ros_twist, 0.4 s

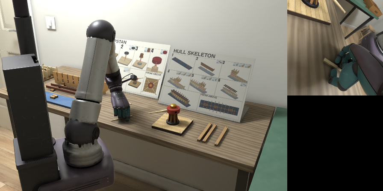R 314 253 796, 0 0 -100, -3 -100 0, 9, tips 17 30 107, 18 64 107, 7 44 74, -10 40 66, -21 39 60. Base. Camera -116 -873 1439, 39 83 -40, 90 -43 -1

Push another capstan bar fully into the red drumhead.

twist: {linear: {x: 0.000, y: 0.000, z: 0.000}, angular: {x: 0.00, y: 0.00, z: 0.00}}
gripper: {position: 0.000}
thumb: {thumb_x: 0.000, thumb_y: 0.006, thumb_z: 0.000}
index: {index_x: 0.002, index_y: -0.017, index_z: 0.001}
middle: {middle_x: 0.000, middle_y: 0.000, middle_z: 0.000}
ring: {ring_x: 0.000, ring_y: 0.000, ring_z: 0.000}
little: {little_x: 0.000, little_y: 0.000, little_z: 0.000}
cmd_vel: {linear: {x: 0.000, y: 0.000}, angular: {z: 0.000}}
